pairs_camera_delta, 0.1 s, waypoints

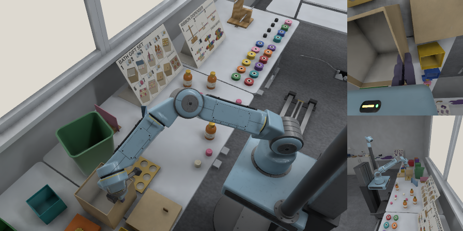R -194 309 983, -1 65 76, 87 39 -32, 2. Base. Camera 1093, 1 -65 -76

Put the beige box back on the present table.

position x=+3 y=-20 z=-19 rotation rx=-0.2 ry=-0.1 rz=+0.5 grip=-1
